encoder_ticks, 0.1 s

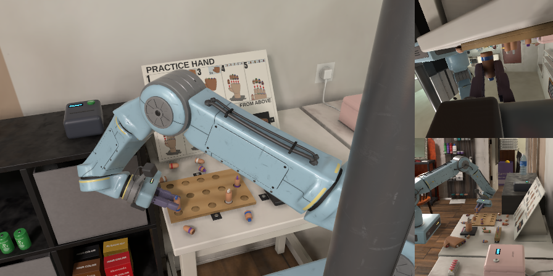R joints -44 63 3 78 -67 128 -58, 420 274 44, -35 -84 -41, 92 -38 0, 16. Torso joints 471. Base. Camera -216 359 608, 83 -23 -51, -28 -96 -3
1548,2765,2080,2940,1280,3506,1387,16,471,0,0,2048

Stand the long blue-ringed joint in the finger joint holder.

1553,2770,2082,2942,1285,3495,1394,8,471,0,0,2048
